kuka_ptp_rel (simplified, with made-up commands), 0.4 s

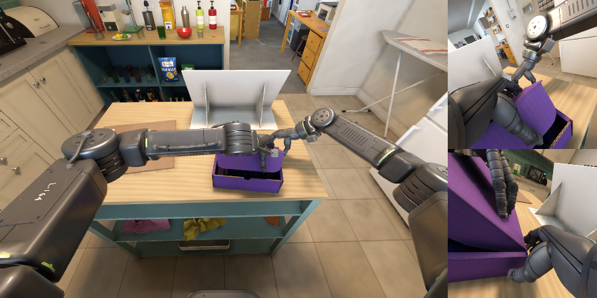R joints 66 43 -73 67 115 -60 -38, 585 -192 915, -24 26 -94, 61 79 7, 47, tips 13 9 104, 18 69 105, 3 70 105, -11 70 102, -23 72 92. L joints 78 14 -89 100 43 -57 79, 500 -141 984, -4 -35 -93, -92 38 -11, 81, tips 13 9 103, 18 -87 105, 4 -88 105, -11 -90 103, -23 -87 86. Torso joints 745. Base. Head 0 47. Camera 135 -1 1415, 68 0 -73, 0 -100 0

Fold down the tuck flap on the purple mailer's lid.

R: GRIP(46.8)
L: PTP_REL {A1 0.00, A2 0.26, A3 0.21, A4 -0.17, A5 1.24, A6 0.62, A7 -0.90}
L: GRIP(68.3)
L: SET_index({index_x 0.0, index_y 1.1, index_z 0.2})
L: SET_middle({middle_x -0.5, middle_y -1.0, middle_z 0.4})
